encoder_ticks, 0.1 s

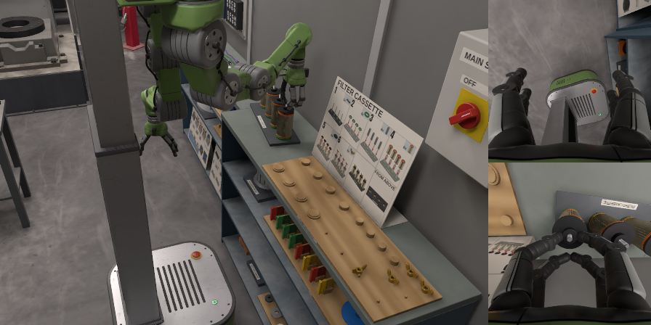R joints -36 28 35 43 128 137 75, 524 125 908, 0 -1 -100, 0 100 -1, 19, tips 18 -17 147, 18 18 146, -18 7 143, -18 -6 143. L joints 92 -12 -6 95 28 -92 94, 74 433 606, 0 0 -100, 93 -36 0, 126, tips 18 74 147, 18 -74 147, -18 -74 147, -18 74 147. Torso joints 710. Base. Camera -165 -1128 1622, 31 76 -57, 93 -36 3
1637,2371,2450,2540,3508,3602,2897,19,18,-17,147,18,18,146,-18,7,143,-18,-6,143,3095,1906,1984,3131,2364,998,3119,126,18,74,147,18,-74,147,-18,-74,147,-18,74,147,710,0,0,2048

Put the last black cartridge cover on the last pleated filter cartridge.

1637,2367,2443,2547,3516,3592,2905,4,18,-8,143,18,6,142,-18,5,142,-18,-4,142,3095,1906,1984,3132,2364,998,3119,126,18,74,147,18,-74,147,-18,-74,147,-18,74,147,710,0,0,2048
